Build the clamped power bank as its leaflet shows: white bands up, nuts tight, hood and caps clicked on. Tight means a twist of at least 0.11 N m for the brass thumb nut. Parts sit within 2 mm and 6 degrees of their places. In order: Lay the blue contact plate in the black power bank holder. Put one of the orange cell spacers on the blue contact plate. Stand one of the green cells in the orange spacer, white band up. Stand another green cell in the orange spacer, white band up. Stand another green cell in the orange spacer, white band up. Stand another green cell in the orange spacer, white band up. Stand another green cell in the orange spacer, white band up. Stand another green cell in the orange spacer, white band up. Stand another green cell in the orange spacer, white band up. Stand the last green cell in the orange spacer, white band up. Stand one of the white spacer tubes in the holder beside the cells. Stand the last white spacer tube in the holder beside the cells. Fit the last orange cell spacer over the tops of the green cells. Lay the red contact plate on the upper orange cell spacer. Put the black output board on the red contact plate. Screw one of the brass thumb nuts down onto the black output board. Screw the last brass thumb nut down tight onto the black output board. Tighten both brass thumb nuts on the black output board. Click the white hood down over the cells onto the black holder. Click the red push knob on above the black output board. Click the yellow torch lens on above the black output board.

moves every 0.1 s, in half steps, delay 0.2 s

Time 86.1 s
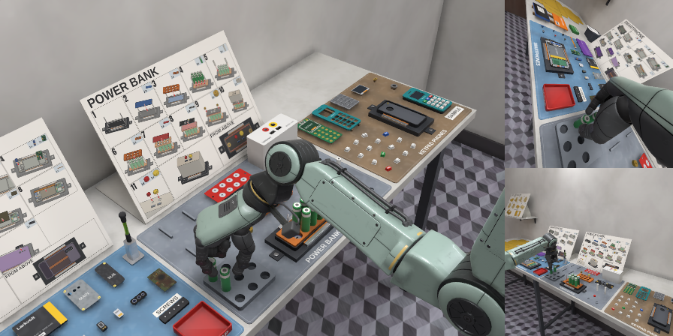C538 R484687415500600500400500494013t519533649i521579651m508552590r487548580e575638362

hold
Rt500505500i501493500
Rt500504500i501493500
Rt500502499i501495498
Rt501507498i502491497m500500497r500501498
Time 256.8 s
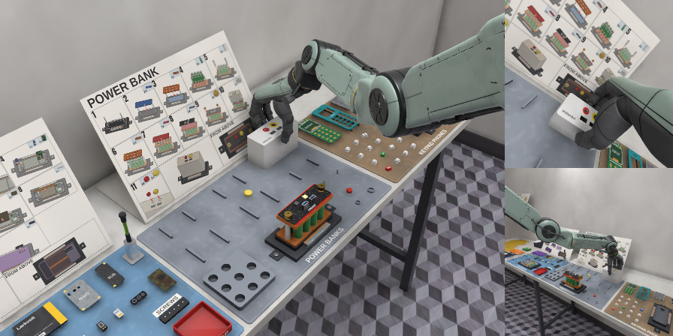C538 R507686524500600500425500567057t520515649i528590650m505592650r484589646e558605428

Rt502538490
R500492500t502539490i500477495m501487497
R500482498
R503474484
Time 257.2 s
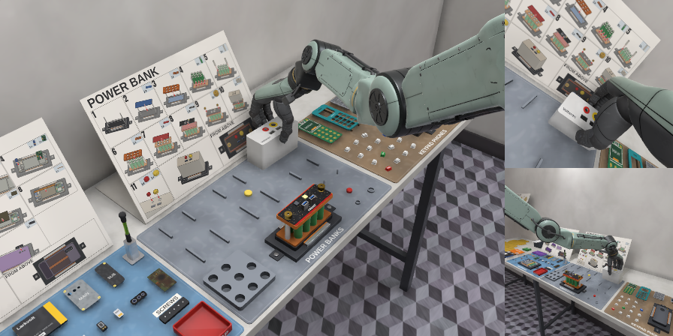C538 R508686524500600500425500567052t521520648i527591650m505591650r483590645e558606428

R508472466t501539489
R511474455
R511474445
R513474439
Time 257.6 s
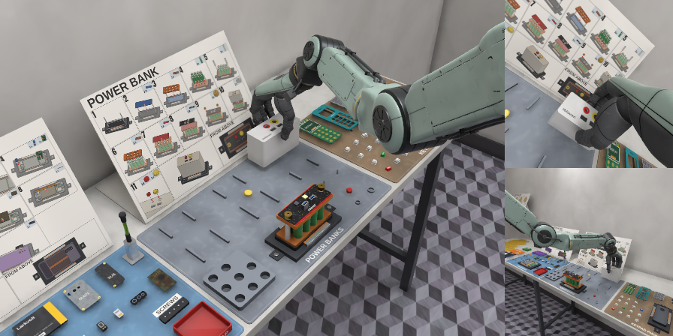C538 R509681519500600500426500567052t521520649i527590650m505590650r483590645e561614419

R516474433498498500500
R518472427
R518470421498500500500
R521466413
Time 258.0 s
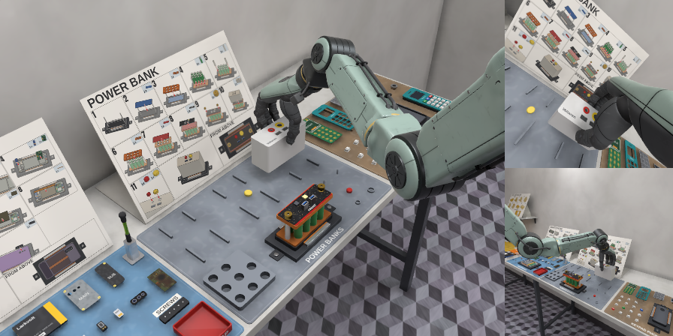C538 R512675505500600501425499566052t521520649i527590650m505590650r483590646e565625405

R521464405
R521462403
R521462403
R521462403t500539490
